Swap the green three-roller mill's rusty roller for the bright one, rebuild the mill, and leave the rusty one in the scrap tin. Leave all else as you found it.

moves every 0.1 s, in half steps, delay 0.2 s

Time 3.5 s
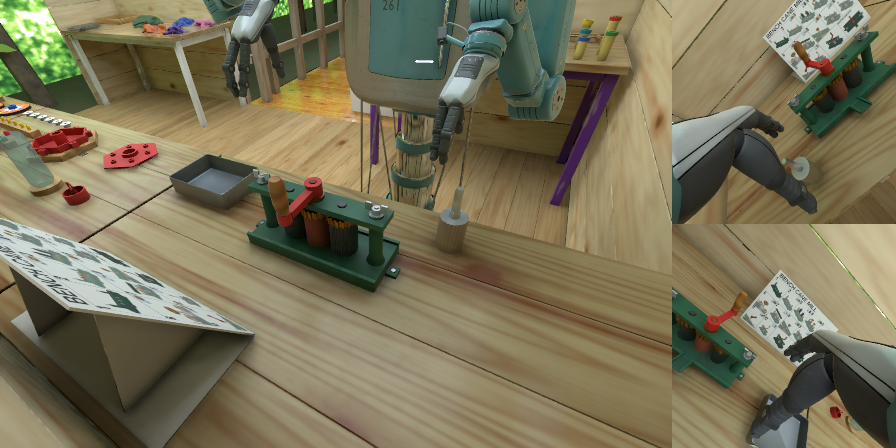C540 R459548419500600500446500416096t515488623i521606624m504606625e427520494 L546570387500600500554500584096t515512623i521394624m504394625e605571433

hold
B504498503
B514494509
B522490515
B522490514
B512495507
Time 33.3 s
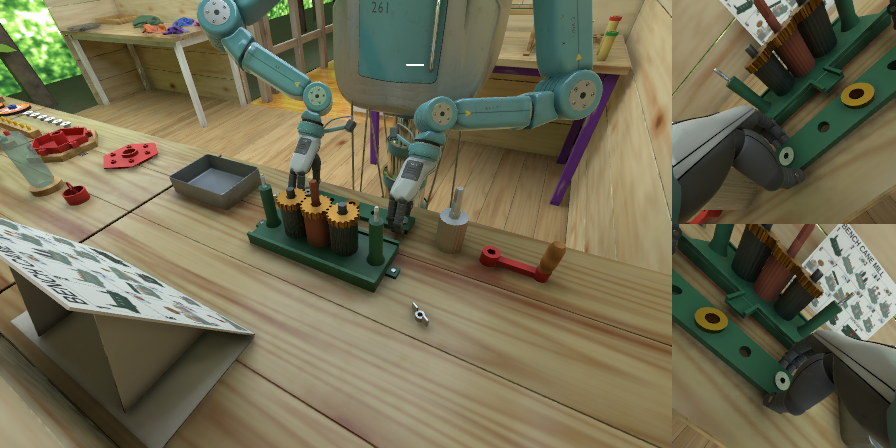C540 R474618420500600500450500413042t515518625i521574625m504575625e431531470 L528617389500600500550500586042t515481624i521425625m504424625e613567422

hold
R500500500t501517497i500489498m500494499 L500502500t501483497i500511498m500507499
R500502500t499500500i500499500m500499500 Lt500501500i500501500m500501500
Rt500499500i500501500m500501500 Li500499500m500499500
R500498500t500499500i500502500m500502500 L502498500t500501500i500498500m500498500
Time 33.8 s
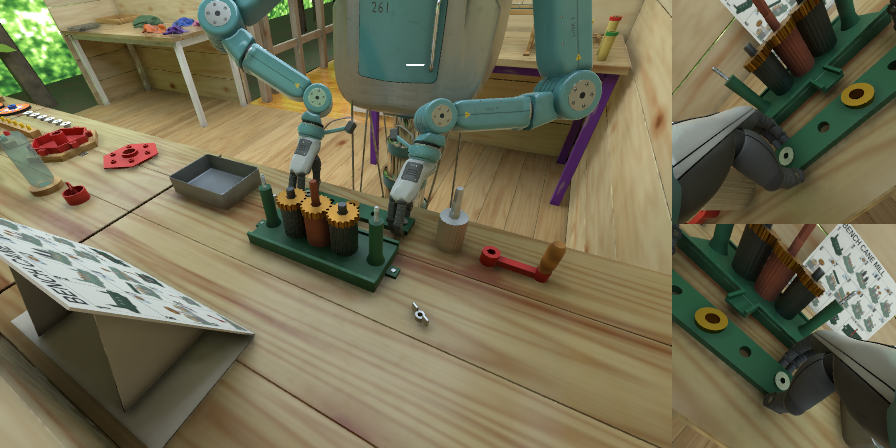C540 R474618420500600500450500413042t515517625i521574625m504575625e431531470 L528618389500600500550500586042t515482624i521425625m504424625e613567422

R500484502t500499500i500502500m500503500 L501482502t500501500i500498500m500498500
R500462502t500498500i500503500m500503500 L501460502t500502500i500497500m500497500
R500432500t500492500i500508500m500508500e480460499 L500430500t500508500i500492500m500492500e501494480
R498412500t500488500i500513500m500512500e476446498 L498408500t500512500i500487500m500487500e495492472
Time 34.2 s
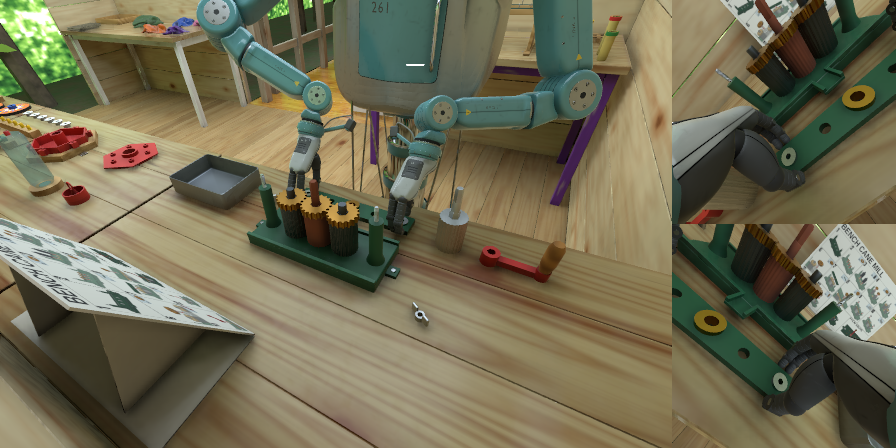C540 R474617420500600500450500413047t515515625i521577625m504577626e431530470 L528616389500600500550500587047t515484625i521422625m504422626e613567422

R487402495m500511500e472438505 L494396499t500511500
R473402491e469434515 L488396497i500495500m500495500
R454412485e467432527 L471404491i500499500
R439424479e469434535 L452418484
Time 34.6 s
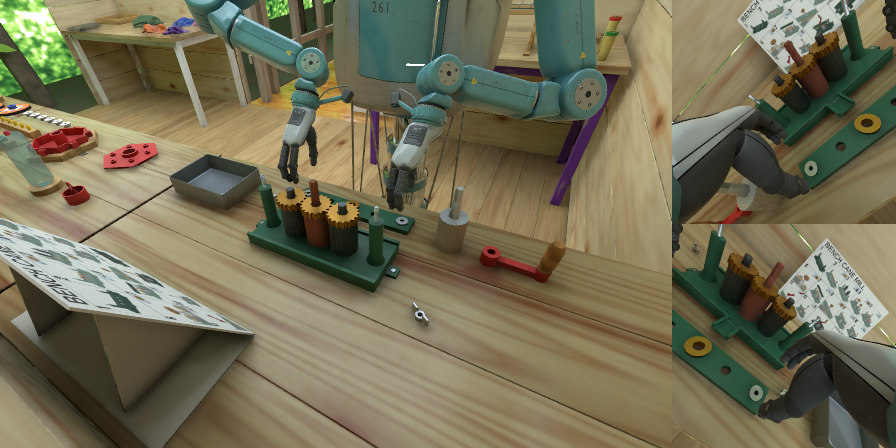C540 R472597419500600500450500413070t515504625i521589625m504589626e426520471 L527596389500600500550500587071t515495625i521410625m504410626e611565417

R425438471 L429438478
R415448469t500501500 L414458472
R411456470 L402474470
R415460470 L399486469e409466461
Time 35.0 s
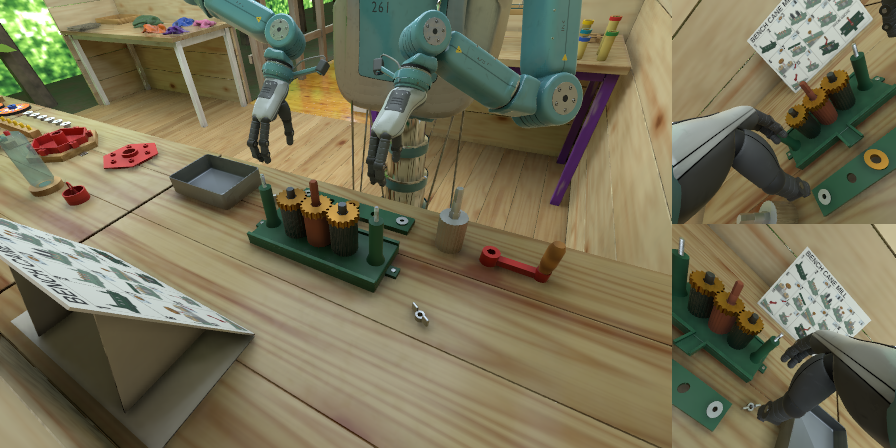C540 R459582414500600500450500413073t515503625i521590625m504590626e419507478 L516580385500600500550500587072t515497625i521410625m504410626e596565410

R432470475 L399492467e417460461
R455480483 L405496466e423464477
R477490492 L424510475
R492496498 L444526484
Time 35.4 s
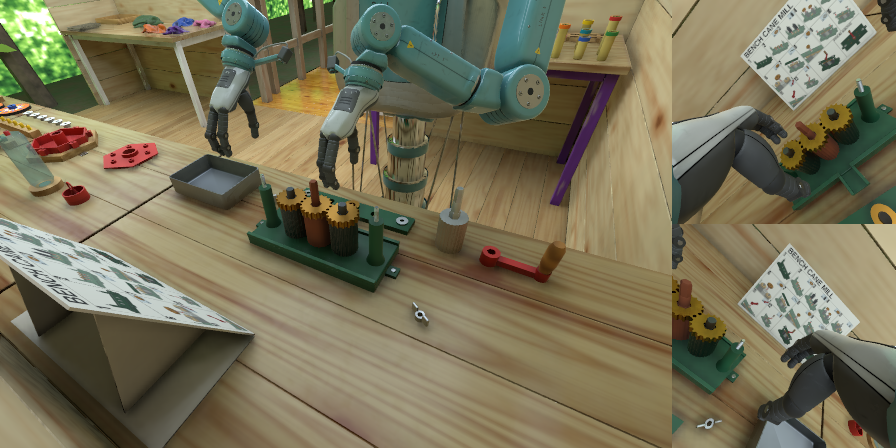C540 R443574409500600500450500413072t515503625i521590625m504590626e416499486 L494577379501600500550499587072t515497625i521410625m504410626e576558403

L467548490
L483562494
R500500500 L495562497
L500550500
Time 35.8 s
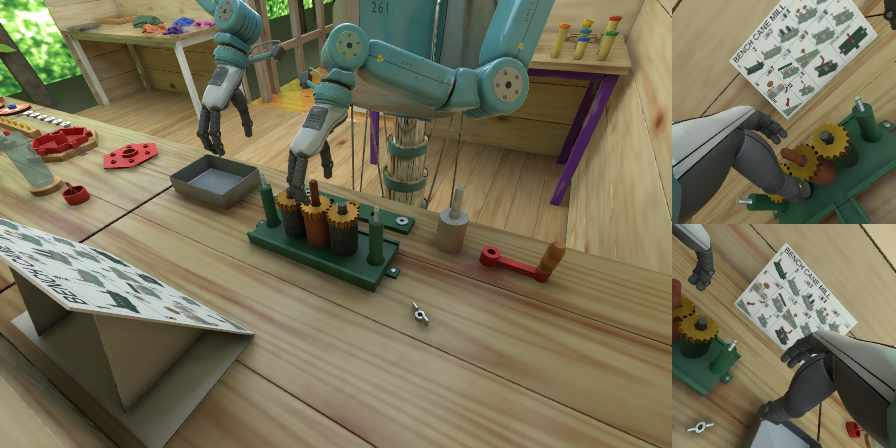C540 R441573408500600500450500413072t515503625i521590625m504590626e415498487 L484584375501600500550499587072t515497625i521410625m504410626e566555404

L502528500
L502512500
hold
hold
